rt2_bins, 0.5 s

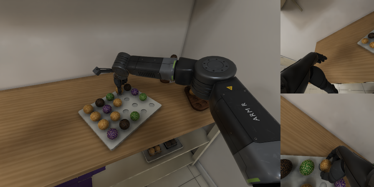R 674 -50 48, 0 0 -100, 100 4 0, 26, tips 15 17 124, 15 72 125, 7 44 72, -10 40 65, -21 39 58. L 318 283 242, 0 0 -100, -88 -48 0, 96, tips 15 12 123, 21 -106 124, 4 -106 125, -13 -107 122, -28 -104 102. Base. Head -15 33. Camera 140 -21 451, 74 -21 -63, -25 -97 3

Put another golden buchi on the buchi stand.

0 109 68 165 128 127 83 228 128 130 128 128 126 129 128 128 124 128 128 125 128 128 126 128 128 128 128 128 128 0 128 128 128 128 128 128 128 128 128 128 128 128 128 128 128 128 128 128 128 128
